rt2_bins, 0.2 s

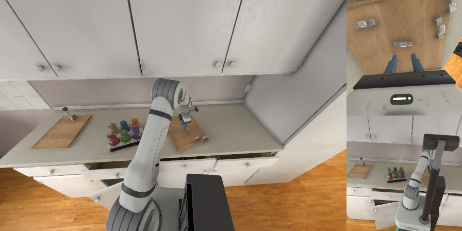R -123 -574 85, 0 1 -100, -33 94 1, 39. Base. Head -87 41. Camera -73 65 742, 4 -75 -66, -100 -5 0

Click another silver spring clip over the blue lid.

0 113 123 121 129 129 117 164 128 128 128 128 128
